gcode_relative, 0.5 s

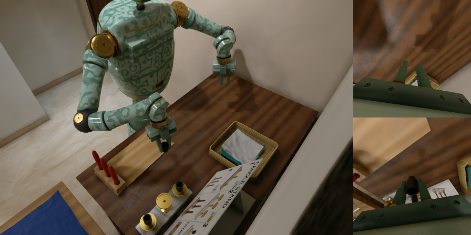R 476 -288 150, 20 -6 -98, 31 95 0, 29. L 438 206 179, 19 1 -98, 87 46 18, 24. Base. Camera 897 -651 897, -48 50 -72, 74 67 -2

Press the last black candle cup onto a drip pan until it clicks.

T1 G91 G1 X59.9 Y-75.5 Z12.8 A0.1 B0.0 C-3.9 S0.0
